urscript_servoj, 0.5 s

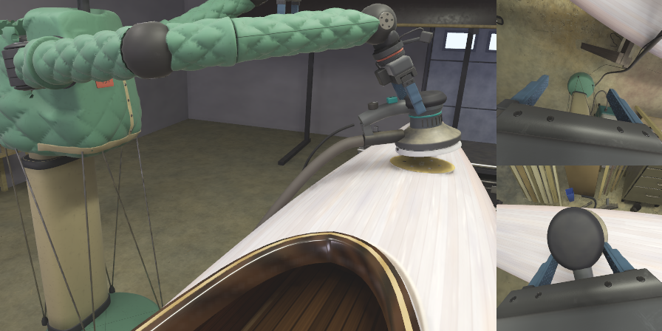R joints 99 19 -90 60 -97 69 -161, 1102 -54 1263, 47 15 -87, 39 -92 5, 83. L joints 128 45 -102 105 -61 98 -121, 696 198 1429, 0 0 -100, 0 -100 0, 110. Torso joints 769. Camera 1158 -1137 1461, -38 86 -33, 91 41 1
servoj([1.7213, 0.3347, -1.5720, 1.0481, -1.6940, 1.2000, -2.8089]) # right
rq_move(64) # right
servoj([2.2261, 0.7939, -1.7777, 1.8407, -1.0726, 1.7045, -2.1074]) # left
rq_move(0) # left
set_torso([0.769])

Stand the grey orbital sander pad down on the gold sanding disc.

servoj([1.7182, 0.3370, -1.5705, 1.0582, -1.7030, 1.1909, -2.7971]) # right
rq_move(85) # right
servoj([2.2255, 0.7939, -1.7780, 1.8417, -1.0730, 1.7036, -2.1067]) # left
